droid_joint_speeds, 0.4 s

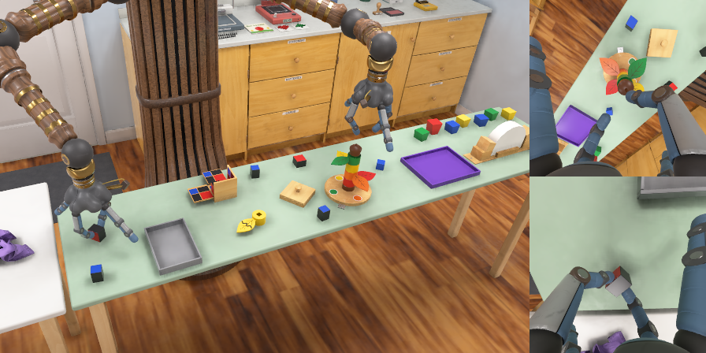R joints 63 86 -121 89 85 -58 76, 643 -491 41, 0 0 -100, 68 -74 0, 26, tips 0 -22 178, 144 0 159, 0 23 179, -142 0 161. L joints 54 72 -76 87 71 -102 113, 749 398 267, 1 0 -100, -11 -99 0, 47, tips 0 33 179, 146 0 157, 0 -33 178, -146 0 157. Torso joints 422. Base. Camera 1811 -499 1080, -71 35 -61, 42 91 4

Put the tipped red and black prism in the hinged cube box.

[0.00, 0.02, -0.01, 0.03, 0.00, 0.02, 0.01, 0.95, 0.000, 0.003, -0.001, -0.026, 0.000, 0.018, 0.000, -0.004, -0.002, 0.028, 0.000, 0.020, 0.00, 0.00, 0.00, 0.00, 0.00, 0.00, 0.00, 0.76, 0.000, 0.000, 0.000, 0.000, 0.000, 0.000, 0.000, 0.000, 0.000, 0.000, 0.000, 0.000, 0.000, 0.000, 0.000, 0.000]
